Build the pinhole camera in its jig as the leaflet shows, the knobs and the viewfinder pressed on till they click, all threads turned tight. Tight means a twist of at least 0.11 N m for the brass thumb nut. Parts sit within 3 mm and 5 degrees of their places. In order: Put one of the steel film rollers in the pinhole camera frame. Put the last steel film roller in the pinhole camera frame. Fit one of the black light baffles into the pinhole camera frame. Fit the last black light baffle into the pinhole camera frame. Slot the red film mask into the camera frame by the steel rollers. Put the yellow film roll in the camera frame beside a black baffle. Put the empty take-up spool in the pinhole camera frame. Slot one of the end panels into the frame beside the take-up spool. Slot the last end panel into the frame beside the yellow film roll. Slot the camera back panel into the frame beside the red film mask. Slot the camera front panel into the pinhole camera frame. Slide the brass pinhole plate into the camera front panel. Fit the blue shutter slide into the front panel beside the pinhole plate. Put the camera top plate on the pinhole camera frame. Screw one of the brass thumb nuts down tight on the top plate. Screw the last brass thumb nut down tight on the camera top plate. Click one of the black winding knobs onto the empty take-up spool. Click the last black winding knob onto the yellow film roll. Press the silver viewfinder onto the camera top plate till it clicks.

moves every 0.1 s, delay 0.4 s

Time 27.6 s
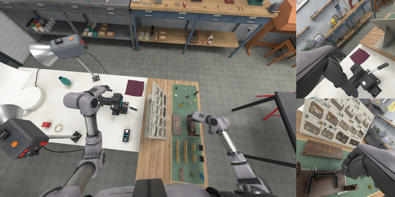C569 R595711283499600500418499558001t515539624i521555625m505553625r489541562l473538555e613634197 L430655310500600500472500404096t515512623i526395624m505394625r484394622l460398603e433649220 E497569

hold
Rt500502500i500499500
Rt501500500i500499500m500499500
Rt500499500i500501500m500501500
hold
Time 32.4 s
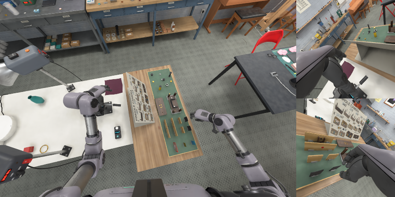C569 R591698283499600500413499549018t515530625i522564625m505563625r489540566l473537559e617626198 L429654314500600500470500405096t515512623i526395624m505394625r484394622l460398603e429648223 E497569

R490506503500469501500
R492513503500474501500
R494520502500479501500
R496520501500488500500
R498517500499495500500
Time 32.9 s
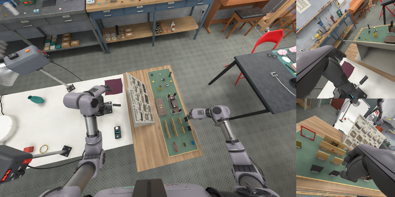C569 R586699285496600500400496496018t515530625i522564625m505563625r489540566l473537559e605637213 L429654313500600500470500405096t515512623i526395624m505394625r484394622l460398603e429648223 E497569

R500509500
R500503500
hold
hold
R501508500501500499500
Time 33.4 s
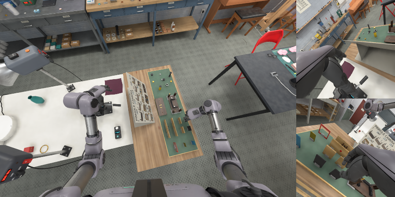C569 R584708285494600498405493470018t515530625i522564625m505563625r489540566l473537559e595642222 L429654313500600500470500405096t515512623i526395624m505394625r484394622l460398603e429648223 E497569

R503515500501499499500
R502516500
R501512501
R500507500
hold
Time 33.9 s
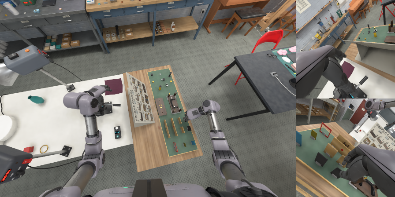C569 R585712285495600499405495470018t515530625i522564625m505563625r489540566l473537559e593642222 L429654313500600500470500405096t515512623i526395624m505394625r484394622l460398603e429648223 E497569

R500500500
hold
Rt500502500i500498500m500498500
Rt500506500i500495500m500495500
hold
Rt500506500i499494500m500495500
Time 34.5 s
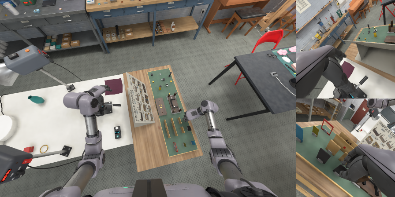C569 R585715286495600499405495470018t515530625i522564625m505563625r489540566l473537559e592643224 L429654313500600500470500405096t515512623i526395624m505394625r484394622l460398603e429648223 E497569

Rt500505500i499494500m500495500
Rt500505500i499494500m500495500
Rt500505500i499494500m500495500
Rt500503499i500497499m500499499
Rt500507497i500496498m500498498r500500499l500500499
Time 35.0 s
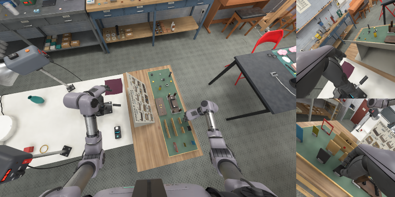C569 R585715286495600499405495470004t515538625i521557626m505557625r489540566l473537559e592643224 L429654313500600500470500405096t515512623i526395624m505394625r484394622l460398603e429648223 E497569

Rt501511495i500494497m500497497r500500497l500500497
R500498500t501513495m500496498
R500489500t501511496r500500497
R500478500i499493497r500500497l500500498
R501466500l500500498
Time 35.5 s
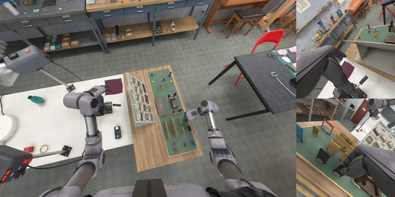C569 R585715286495600499405495470000t515540624i521554626m505554625r489540565l473537558e592643224 L429654313500600500470500405096t515512623i526395624m505394625r484394622l460398603e429648223 E497569

R500458501500501501500r500500497l500500498
R497454507500507501500r500501497l500500498
R493456515499514500500
R488473525499523500500r500501497l500501498
R484490532499530500500
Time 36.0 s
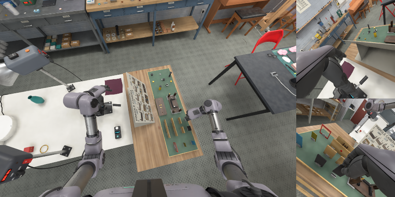C569 R585701286495600499405495470000t515540624i521554625m505554625r489540560l473537555e599640219 L429654313500600500470500405096t515512623i526395624m505394625r484394622l460398603e429648223 E497569

R482499535500533500500
R483500536500533500500r500501499l500501499
R483500537500533500500
R483500536501533499500
R482501536501534499500
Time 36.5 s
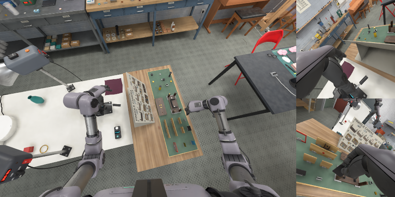C569 R578689299496600500401496513000t515540624i521554625m505554625r488541557l473538552e601639219 L429654313500600500470500405096t515512623i526395624m505394625r484394622l460398603e429648223 E497569

R482501536500534499500t502511497r500501500l500501499
R482500537500533499500
R483502536501532498500
R484510534500532498500
R484520531500529499500
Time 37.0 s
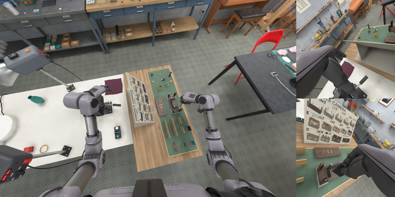C569 R570689319497600501427497568000t515540624i521554625m505554625r488542556l472539552e584646224 L429654313500600500470500405096t515512623i526395624m505394625r484394622l460398603e429648223 E497569

R489530520501518499500
R495536507501507498500
R500531501
R500522500
R499512500
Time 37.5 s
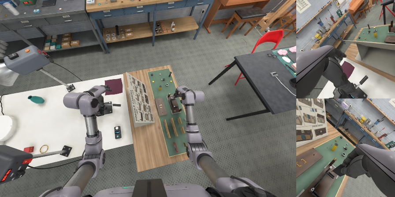C569 R562696335498600502469498595000t515541624i521554625m505554625r488543556l472540551e562648232 L428654314500600500470500405096t515512623i526395624m505394625r484394622l460398603e429648223 E497569

hold
hold
hold
R500500500500502500500
R499501500501505499500
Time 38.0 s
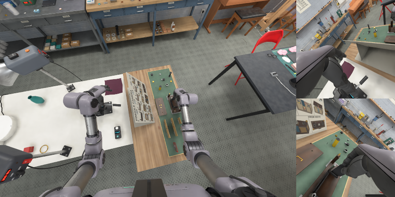C569 R562706335499600502470498595000t515541624i521554625m505554625r488543556l472540551e560648233 L429654313500600500470500405096t515512623i526395624m505394625r484394622l460398603e429648223 E497569

R499502500501505499500
R499503499501502499500
R500502500
R500502500
R500503500
R500504500
